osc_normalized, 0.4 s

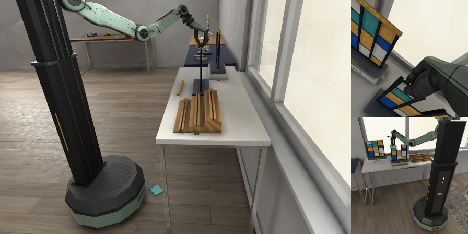R 660 555 1106, 5 0 -100, 98 16 5, 2, tips 20 45 149, 27 66 150, 5 66 150, -16 65 146. Base. Camera 876 -1089 1381, -23 86 -46, 97 23 -5

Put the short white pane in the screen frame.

[0.001, 0.001, -0.015, 0.000, 0.000, 0.000, 0.91, 0.001, -0.050, 0.006, 0.000, 0.030, 0.008, -0.001, 0.024, 0.001, 0.000, 0.020, 0.001, 0.000, 0.000, 0.000]
